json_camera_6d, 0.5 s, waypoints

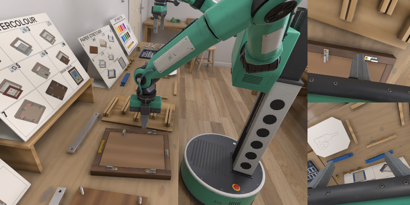R 29 -417 1042, -7 84 54, -33 49 -81, 110. L -36 86 715, -8 84 53, 100 7 3, 0. Base. Camera 1316, 7 -84 -54
{"right": {"position": [0.029, -0.417, 1.042], "rotation": [0.941, 0.235, -0.245, -0.332, 0.489, -0.807], "gripper": 0.110}, "left": {"position": [-0.036, 0.086, 0.715], "rotation": [0.011, -0.535, 0.845, 0.997, 0.070, 0.031], "gripper": 0.000}, "base": [0.000, 0.000, 0.000]}

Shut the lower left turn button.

{"right": {"position": [0.028, -0.417, 1.042], "rotation": [0.941, 0.235, -0.244, -0.332, 0.490, -0.806], "gripper": 0.110}, "left": {"position": [0.011, 0.094, 0.732], "rotation": [0.012, -0.535, 0.845, 0.997, 0.068, 0.029], "gripper": 0.000}, "base": [0.000, 0.000, 0.000]}
